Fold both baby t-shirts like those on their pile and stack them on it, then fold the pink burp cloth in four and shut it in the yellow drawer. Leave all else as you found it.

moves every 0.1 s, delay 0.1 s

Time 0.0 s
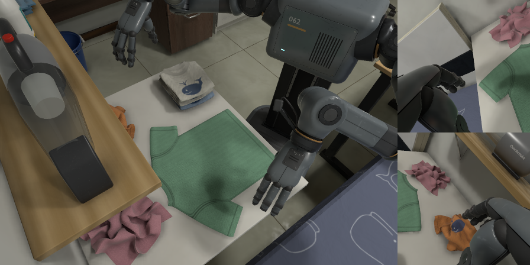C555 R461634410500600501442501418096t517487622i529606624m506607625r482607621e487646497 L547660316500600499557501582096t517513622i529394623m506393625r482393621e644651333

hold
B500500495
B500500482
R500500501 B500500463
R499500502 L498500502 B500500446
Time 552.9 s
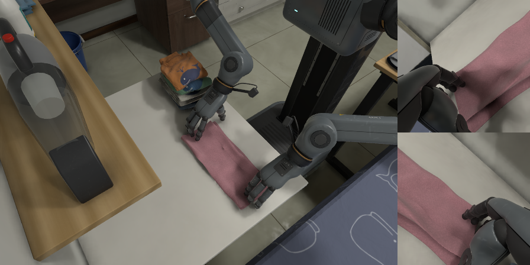C555 R510689382499600499421499439096t516489622i529605624m506609624r482605621e499615480 L550688328499600499583502555096t517511623i529396624m506391624r482395621e661626338

R499494499m500492501e499492498 L499495500t500495502i499506502m500503501r501507500
R500489498t500504501i500496501r500496500 L498490501t500498501i500503501m500504501r500501500
R500488498t500505501i500501500m500502500 L498489501t500497501m500506500r500501500
R500492498t500511502i500498501m500500501r500495500 L497492501t500497500i500502500r500502500
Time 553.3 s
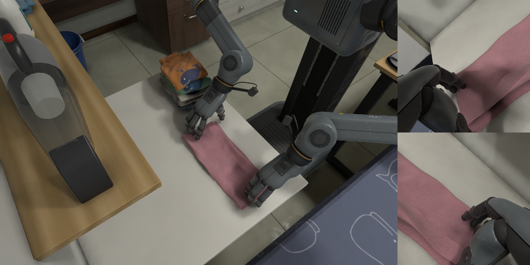C555 R510687382500600500421500439094t517491623i529601625m506601625r482602621e498612479 L549686328500600500583500555095t517508623i528400625m506394625r483400621e660625337

R499496497t500502500i500499499m500497500r500497500 L497496501m500505500
R499498497t500502501i500499500m500498500r500497500 L497498501t500496500i500504500m500506501r500504500
R500498497t500498499i500501499m500500499r500499500 L497498501t500499500i500499500m500501500
R500498497t500502499i500497499m500496499r500496500 L496498501t500494501i500502500m500502500r500505500
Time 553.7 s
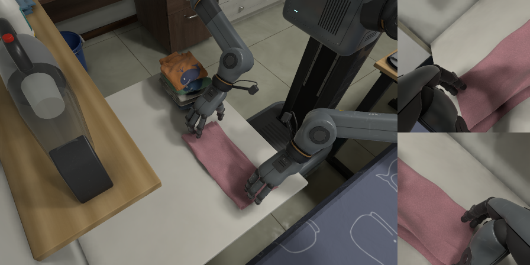C555 R510685381500600500421500439086t516497624i528598625m506600625r483598621e498611479 L548684329500600500583500555086t517504624i528403625m506401625r483402621e659625337

Rm500496500 L496499501t500496500i500503500m500504500
R499499498t500503500i500495500m500495500r500496500 L497499501m500505500r500504500
R499499497t500505500i499494500m500495500r500496500 L497499501t500498499i500503499m500505500r500503500
R499499497t500505500i499494500m500495500r500496500 L496499501t500497500m500505500r500504500
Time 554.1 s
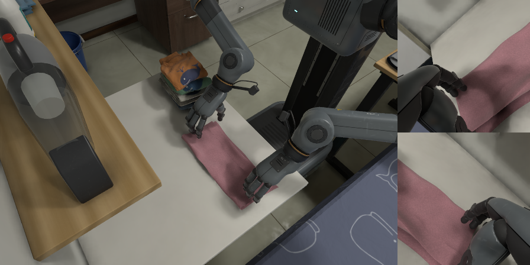C555 R510684380500600500421500439081t517499624i528595624m506597625r483595621e499611478 L547683329500600500583500555078t517500624i528405625m506404625r483407621e658626337

R499499497t500504500i499495500m500495500r500496500 L496499500t500496500i500503500m500505500r500504500
Rt500504500i499494500m500495500r500496500 L496499500t499495500i499506500m500505500r500504500
R500499498501500499500t500504500m500495500r500496500 L497500500501500500500m500505500r500505500
R499500497t500504500i499495500m500495500r500496500 L497500500t500496500i500505500m500505500r500505500
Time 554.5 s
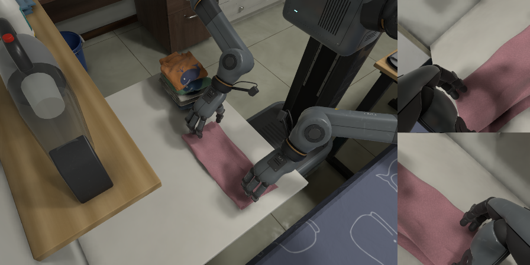C555 R509683378500600500421500439069t517504624i527588625m506591624r484590621e499611477 L545683329500600500583500555070t517496624i528409625m506410625r484411621e656627336

R499500497t500504500i500496500m500495500r500496500 L496499500t500496500i500505500m500505500r500505500
R499500498t500504500i499495500m500495500r500495500 L496500501500500499500t500496500i500505500m500505500r500505500
R499499498t500504500i500496500m500495500r500495500 L497500501t500496500i500505500m500505500r500505500
R499499498t500504500i500495500m500495500r500495500 L497499500t500496500i500505500m500505500r500505500
